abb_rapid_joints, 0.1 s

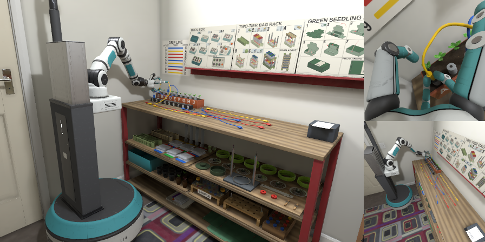R joints -30 47 91 -118 51 -42, 806 241 911, 94 -25 -22, -24 -3 -97, 49, tips 0 -32 133, 113 -36 129, 12 31 132, -13 30 132, -113 -37 129. Torso joints 563. Base. Camera -623 -1312 1173, 71 65 -27, 68 -74 2
MoveAbsJ [-30.0,46.6,91.0,-117.9,50.8,-41.8], vmax, fine, tool0;
g_MoveTo 48.7;
Set_thumb [0.0,-31.6,132.8];
Set_index [112.9,-36.4,128.6];
Set_middle [11.8,30.9,132.2];
Set_ring [-13.4,29.6,132.2];
Set_little [-112.9,-36.5,129.0];
Set_torso [562.8];
Set_base [0.0,0.0,0.0];

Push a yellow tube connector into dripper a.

MoveAbsJ [-30.0,46.8,91.0,-118.0,50.8,-41.7], vmax, fine, tool0;
g_MoveTo 48.0;
Set_index [113.4,-36.5,128.3];
Set_middle [11.8,28.9,132.2];
Set_ring [-12.4,30.6,133.2];
Set_little [-113.1,-36.6,128.8];
Set_base [0.1,-0.1,0.0];
